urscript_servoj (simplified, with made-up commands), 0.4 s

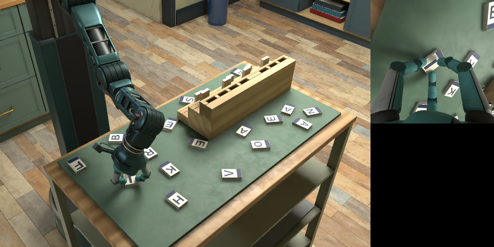R joints 11 59 42 -35 -104 -122, 578 -148 891, -31 13 -94, -9 98 17, 29, tips 0 -23 153, 19 11 153, -21 12 153. Torso joints 610. Base. Camera 1337 -547 1776, -60 49 -63, 63 78 0
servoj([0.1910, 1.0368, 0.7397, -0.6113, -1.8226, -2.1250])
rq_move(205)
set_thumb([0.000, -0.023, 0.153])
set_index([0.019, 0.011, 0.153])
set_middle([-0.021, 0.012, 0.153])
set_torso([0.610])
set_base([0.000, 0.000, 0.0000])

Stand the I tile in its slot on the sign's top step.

servoj([0.1912, 1.0366, 0.7382, -0.6111, -1.8226, -2.1258])
rq_move(255)
set_thumb([0.000, 0.001, 0.140])
set_index([-0.009, -0.005, 0.134])
set_middle([0.010, -0.006, 0.132])
set_base([0.000, 0.000, 0.0001])
